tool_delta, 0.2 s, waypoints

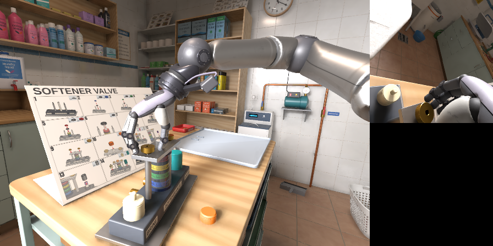R -69 117 341, 1 100 1, -96 1 -28, 36, tips 13 15 105, 18 63 105, 3 63 105, -11 63 102. Base. Camera 271, 0 19 98, 100 -3 0

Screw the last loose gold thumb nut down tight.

R499500501500499436501t501500500i500500500m500500500r500499500 B500500500
